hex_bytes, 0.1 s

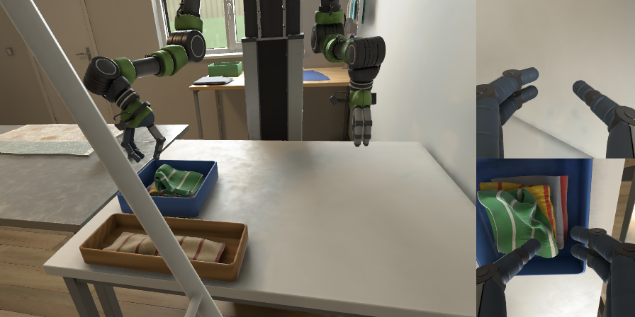R -280 325 766, 4 100 -1, -98 4 18, 34, tips 0 -26 146, 12 25 147, -12 25 147. L 319 333 785, -8 90 -42, 17 43 89, 39, tips 0 29 145, 12 -27 147, -12 -28 147. Base. Camera 451, -3 42 91, 100 7 0

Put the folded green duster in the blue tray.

8227C87FD800800800C6F80083D8018007CB8018007CB801800800800800800800AF9800800800800800800800800800800800800
